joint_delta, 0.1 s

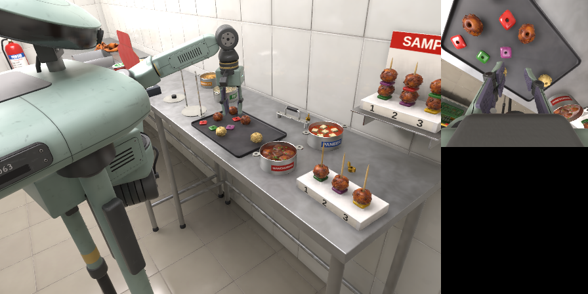R joints -59 108 71 97 68 106 113, 699 59 97, 0 0 -100, 39 -92 0, 38. Torso joints 588. Base. Camera -48 -569 536, 62 59 -52, 64 -76 -10

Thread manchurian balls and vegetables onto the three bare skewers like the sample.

R482480519496531489523500 B500500500
